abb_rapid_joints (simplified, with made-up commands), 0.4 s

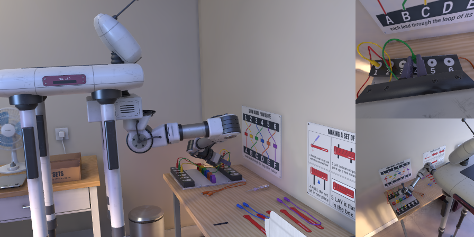R joints 14 96 -115 120 -157 84 115, 731 295 70, 86 13 -50, 15 -99 0, 11. Torso joints 611. Base. Camera 43 -1409 608, 24 96 -16, 97 -25 -5
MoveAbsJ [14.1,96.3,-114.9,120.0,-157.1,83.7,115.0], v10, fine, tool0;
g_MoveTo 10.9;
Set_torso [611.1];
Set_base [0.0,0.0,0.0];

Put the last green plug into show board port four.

MoveAbsJ [13.5,94.1,-116.9,118.5,-159.8,83.6,116.1], v40, fine, tool0;
g_MoveTo 0.4;
Set_base [0.1,0.0,0.0];
